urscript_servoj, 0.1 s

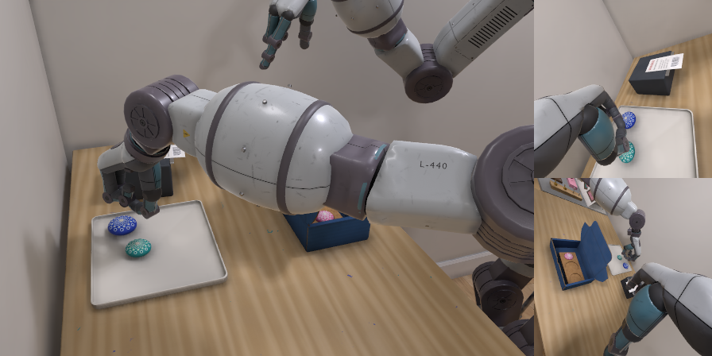R joints 39 18 -9 121 38 -108 -29, 615 -172 1058, 13 -20 -97, 57 81 -9, 86, tips 21 -14 152, 22 129 153, 8 55 93. L joints 60 28 -46 71 50 -57 -2, 860 165 863, 0 0 -100, -88 48 0, 0, tips 24 -48 133, 28 -65 135, 9 -54 88. Torso joints 542. Base. Camera 600 812 1321, 5 -86 -50, -100 -6 1
servoj([0.6877, 0.3112, -0.1553, 2.1138, 0.6713, -1.8819, -0.5104]) # right
rq_move(72) # right
set_thumb([0.021, -0.014, 0.152]) # right
set_index([0.022, 0.129, 0.153]) # right
set_middle([0.008, 0.055, 0.093]) # right
servoj([1.0454, 0.4914, -0.8042, 1.2452, 0.8687, -0.9924, -0.0341]) # left
rq_move(255) # left
set_thumb([0.024, -0.048, 0.133]) # left
set_index([0.028, -0.065, 0.135]) # left
set_middle([0.009, -0.054, 0.088]) # left
set_torso([0.542])
set_base([0.000, 0.000, 0.0000])

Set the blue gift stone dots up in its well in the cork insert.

set_index([0.022, 0.130, 0.153]) # right
set_middle([0.008, 0.054, 0.093]) # right
set_thumb([0.025, -0.050, 0.132]) # left
set_index([0.028, -0.063, 0.135]) # left
set_middle([0.009, -0.054, 0.086]) # left
set_base([0.000, 0.000, 0.0001])
